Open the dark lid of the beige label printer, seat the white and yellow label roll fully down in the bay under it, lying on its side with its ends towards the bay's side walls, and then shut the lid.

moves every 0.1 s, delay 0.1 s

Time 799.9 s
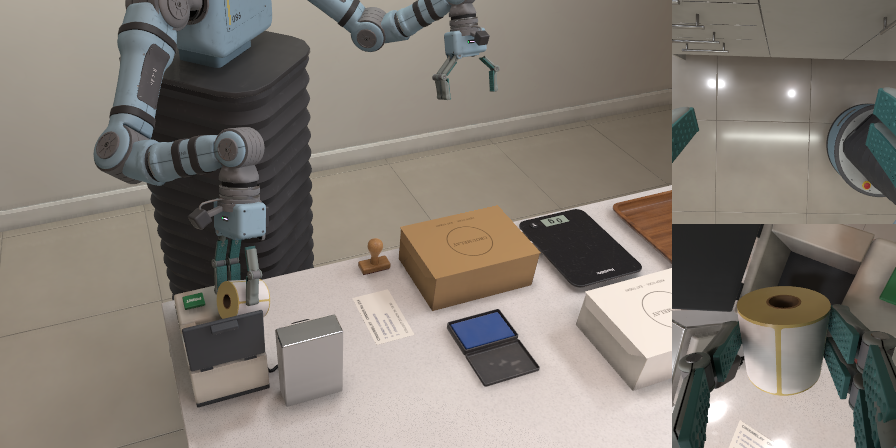C538 R464683437500592461439531573064e410643482 L580672591514591461407498462120e523650632

R483500484512511490500
R486502487512511490500
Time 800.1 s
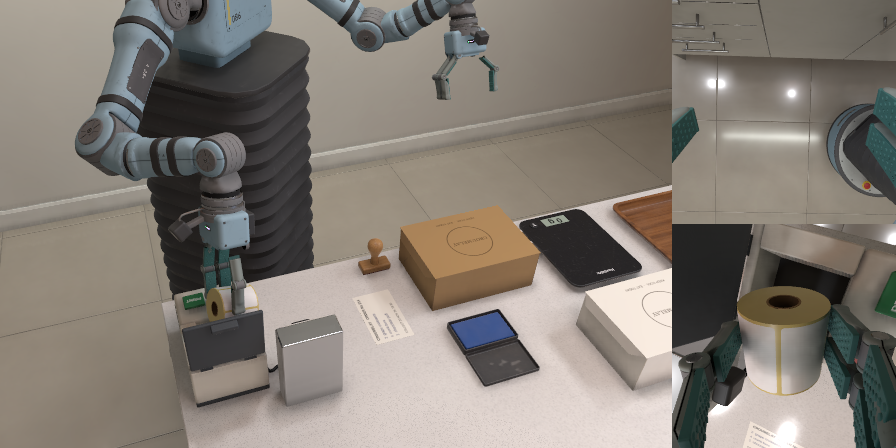C538 R460683433503596471446526580064e406636480 L580672591514591461407498462120e523650632

R489502490512511491500
R493502493511510491500
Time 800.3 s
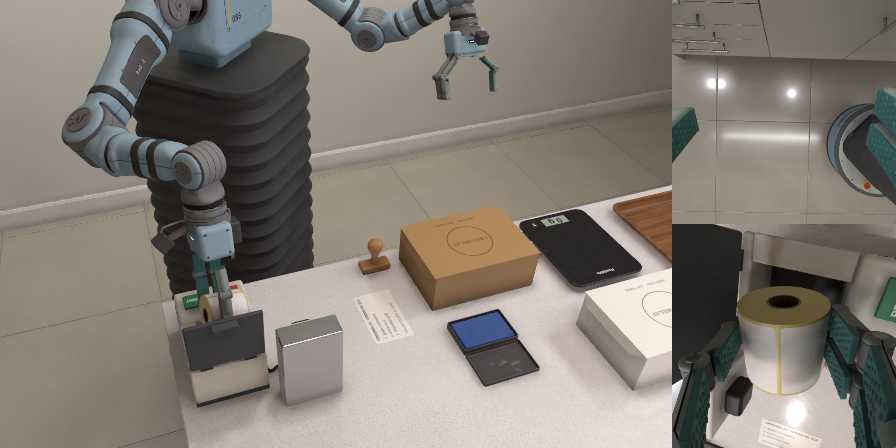C538 R458684431508598480455522587064e405633479 L580672591514591461407498462120e523650632

R496503496510510491500
R498502499506507495500
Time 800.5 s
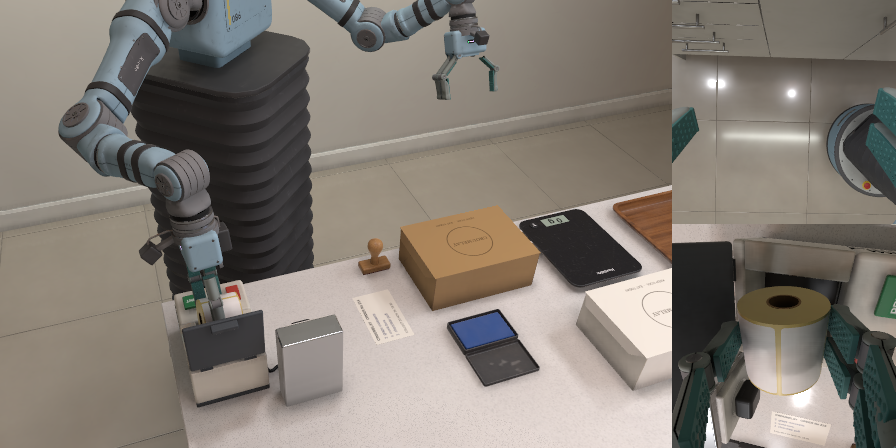C538 R456685429515598489465516592064e405632478 L580672591514591461407498462120e523650632

hold
R500499501500500500500
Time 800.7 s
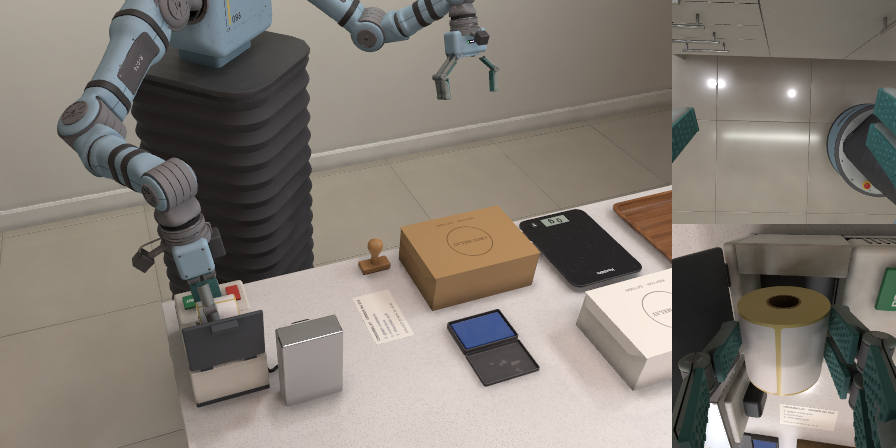C538 R456685429516598491467514593064e405632478 L580672591514591461407498462120e523650632

hold
hold
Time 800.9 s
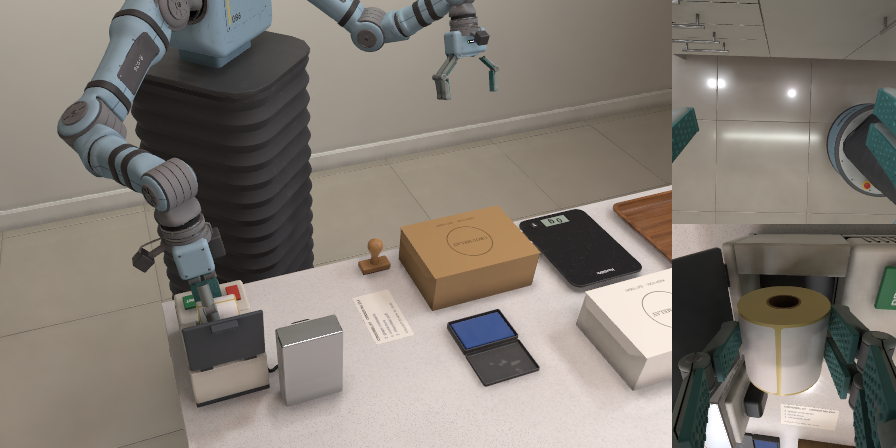C538 R456685429516598491467514593064e405632478 L580672591514591461407498462120e523650632

R499509499504500501500
R499518498507501502500
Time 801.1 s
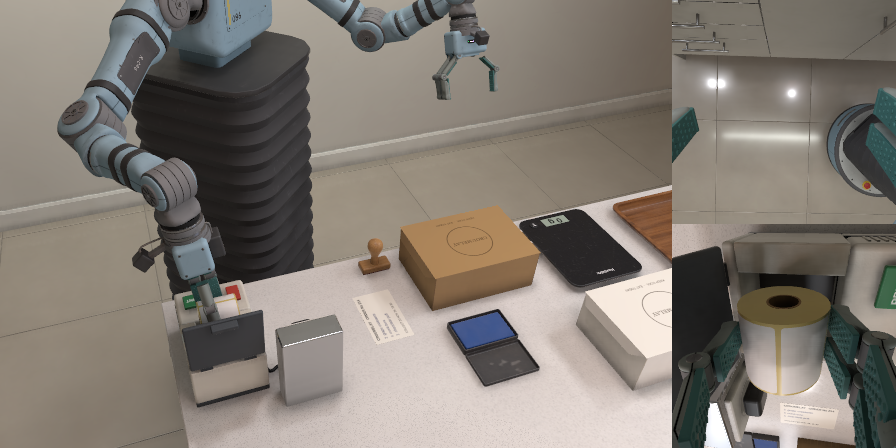C538 R456685429516598491467514593064e407633478 L580672591514591461407498462120e523650632

R500523498508501503500
R501525498508500503500
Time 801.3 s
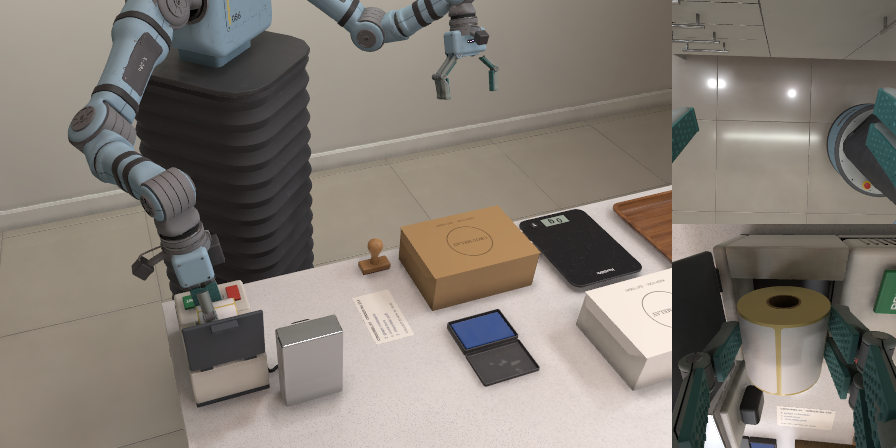C538 R456690429514599498467507594064e414637478 L580672591514591461407498462120e523650632

R502525500505500502500
R501524501
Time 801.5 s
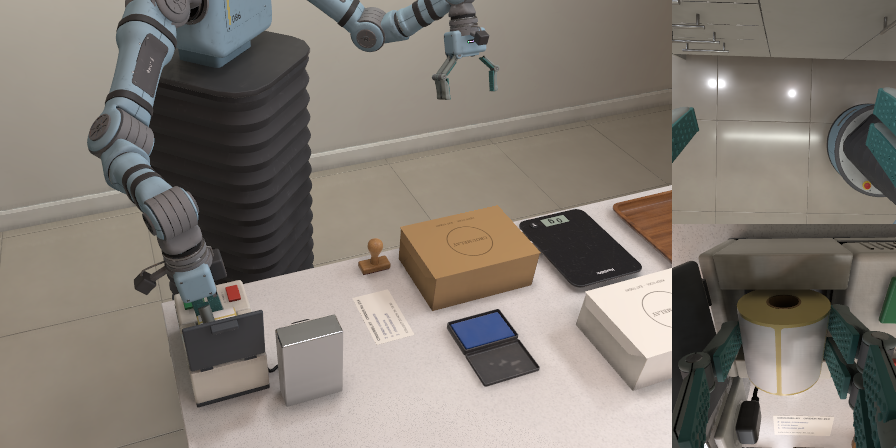C538 R456697428513599505467500594064e421638479 L580672591514591461407498462120e523650632

R500520501499500501500
R500515501
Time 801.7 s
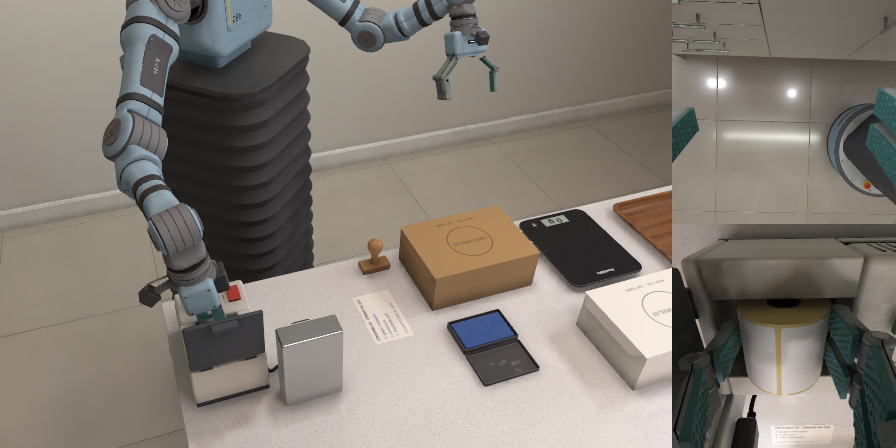C538 R456701428512599505467500594064e422639480 L581672591514591461407498462120e523650632

R499508500
hold
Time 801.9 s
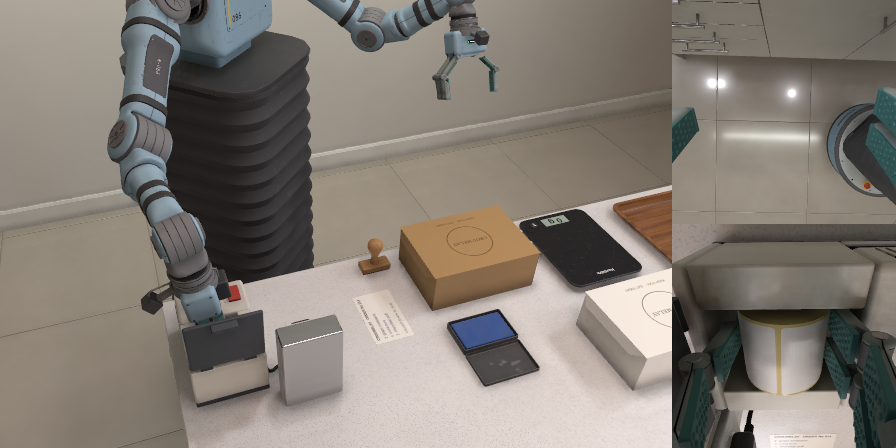C538 R456703428512599504467500594064e424640480 L580672591514591461407498462120e523650632

R500501501
hold
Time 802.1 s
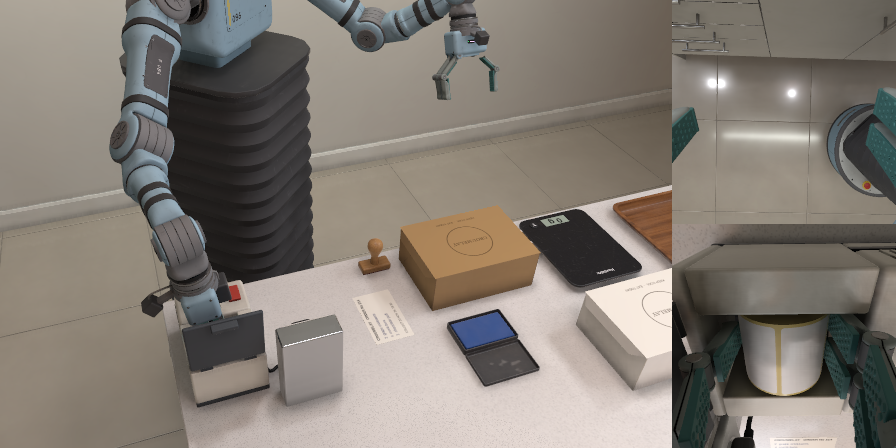C538 R456704428512599504467500594064e423640480 L580672591514591461407498462120e523650632

R500500501500500500510
R500499501500500500503
